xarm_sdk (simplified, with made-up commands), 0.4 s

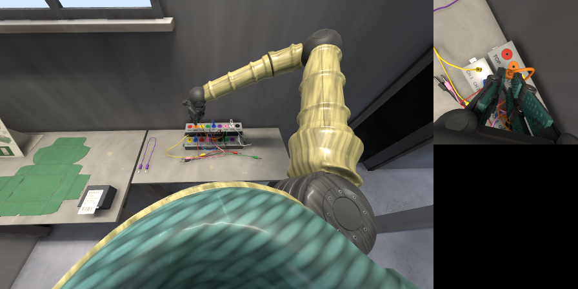R 729 -248 200, 34 3 -94, 28 -96 7, 13. Base. Head -30 54. Camera 112 -38 836, 50 -29 -81, -51 -86 0
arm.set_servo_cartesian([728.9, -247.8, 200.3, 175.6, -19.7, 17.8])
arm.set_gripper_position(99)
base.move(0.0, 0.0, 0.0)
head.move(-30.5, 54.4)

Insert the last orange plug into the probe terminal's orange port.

arm.set_servo_cartesian([763.3, -268.8, 153.2, 180.0, -27.7, 11.3])
arm.set_gripper_position(0)
head.move(-30.3, 54.3)
